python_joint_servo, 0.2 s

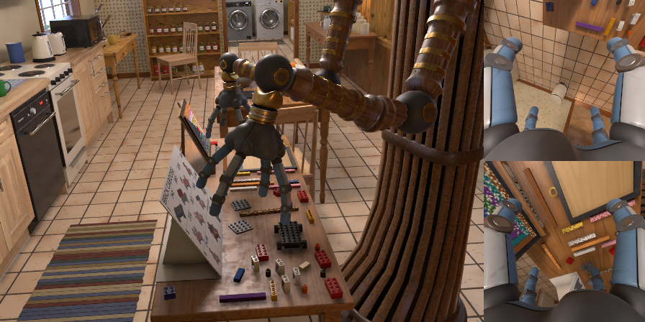R joints -40 23 94 105 -23 -102 -150, 461 -512 955, 0 0 -100, 0 100 0, 195, tips 0 -110 179, 109 0 179, 0 109 179, -109 0 179. L joints 29 31 -28 90 13 -98 37, 797 352 1115, 31 2 -95, -77 -58 -27, 195, tips 0 110 179, 110 0 179, 0 -110 179, -110 0 179. Torso joints 627. Base. Camera 1150 1199 1598, -36 -85 -39, -91 41 -4
right.servo_j([-0.697, 0.395, 1.648, 1.830, -0.402, -1.779, -2.617])
right.gripper.move(0.195)
right.move_thumb(0.000, -0.110, 0.179)
right.move_index(0.109, 0.000, 0.179)
right.move_middle(0.000, 0.109, 0.179)
right.move_ring(-0.109, 0.000, 0.179)
left.servo_j([0.509, 0.535, -0.488, 1.564, 0.233, -1.713, 0.654])
left.gripper.move(0.195)
left.move_thumb(0.000, 0.110, 0.179)
left.move_index(0.110, 0.000, 0.179)
left.move_middle(0.000, -0.110, 0.179)
left.move_ring(-0.110, 0.000, 0.179)
torso.move(0.627)
base.move(0.000, 0.000, 0.000)

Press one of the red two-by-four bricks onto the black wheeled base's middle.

right.servo_j([-0.698, 0.395, 1.649, 1.830, -0.402, -1.778, -2.616])
left.servo_j([0.584, 0.570, -0.631, 1.578, 0.280, -1.690, 0.639])
